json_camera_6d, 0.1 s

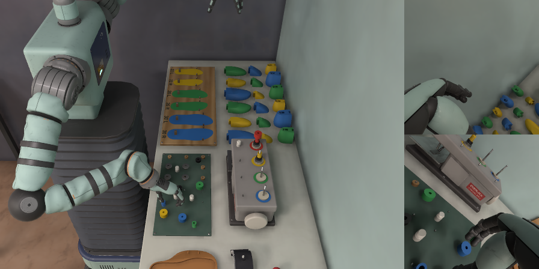R -105 216 1149, 0 72 70, 98 13 -14, 40, tips 12 13 105, 20 66 106, 6 65 106. L 75 -416 1183, 0 72 70, -100 -1 1, 81, tips 13 10 103, 18 -89 104, 3 -90 105. Base. Camera 1873, 0 -72 -70
{"right": {"position": [-0.105, 0.216, 1.149], "rotation": [0.188, -0.684, 0.705, 0.982, 0.129, -0.136], "gripper": 0.040, "thumb": [0.012, 0.013, 0.105], "index": [0.020, 0.066, 0.106], "middle": [0.006, 0.065, 0.106]}, "left": {"position": [0.075, -0.416, 1.183], "rotation": [-0.013, 0.696, -0.718, -1.000, -0.012, 0.007], "gripper": 0.081, "thumb": [0.013, 0.010, 0.103], "index": [0.018, -0.089, 0.104], "middle": [0.003, -0.090, 0.105]}, "base": [0.000, 0.000, 0.000]}

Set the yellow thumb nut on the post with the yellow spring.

{"right": {"position": [-0.126, 0.241, 1.160], "rotation": [0.189, -0.682, 0.706, 0.982, 0.132, -0.135], "gripper": 0.040, "thumb": [0.012, 0.013, 0.105], "index": [0.020, 0.066, 0.106], "middle": [0.006, 0.065, 0.106]}, "left": {"position": [0.075, -0.416, 1.183], "rotation": [-0.013, 0.697, -0.717, -1.000, -0.011, 0.007], "gripper": 0.081, "thumb": [0.013, 0.010, 0.103], "index": [0.018, -0.089, 0.104], "middle": [0.003, -0.090, 0.105]}, "base": [0.000, 0.000, 0.000]}
